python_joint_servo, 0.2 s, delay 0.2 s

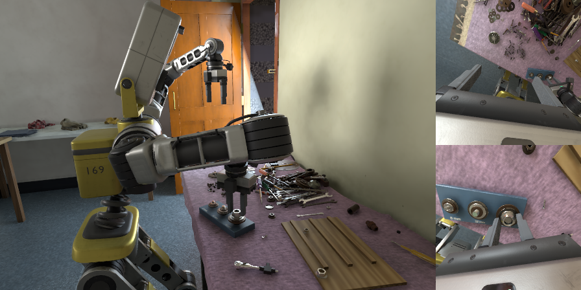R joints 106 33 -110 126 -86 73 -135, 319 -91 65, 0 0 -100, 71 -70 0, 34. L joints 157 51 -121 98 -48 110 -119, 340 271 373, 0 0 -100, 31 -95 0, 110. Torso joints 351. Base. Camera 119 -818 472, 19 95 -25, 98 -21 -4
right.servo_j([1.852, 0.572, -1.924, 2.207, -1.492, 1.269, -2.351])
right.gripper.move(0.034)
left.servo_j([2.747, 0.892, -2.105, 1.715, -0.829, 1.916, -2.072])
left.gripper.move(0.110)
torso.move(0.351)
base.move(0.000, 0.000, 0.000)

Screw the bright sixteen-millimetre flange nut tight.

right.servo_j([1.852, 0.572, -1.924, 2.207, -1.493, 1.269, -2.332])
right.gripper.move(0.000)
